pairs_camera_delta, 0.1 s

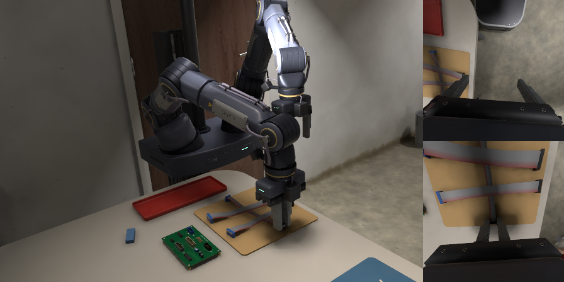R 164 189 865, 10 93 36, 82 -28 50, 16. L 229 -5 1061, 9 93 36, 81 -28 52, 110. Camera 1325, -9 -93 -36

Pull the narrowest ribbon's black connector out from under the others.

R: position x=-2 y=-21 z=-7 rotation rx=-0.1 ry=+0.0 rz=+0.0 grip=-16 | L: position x=+0 y=+0 z=+0 rotation rx=-0.1 ry=+0.0 rz=+0.0
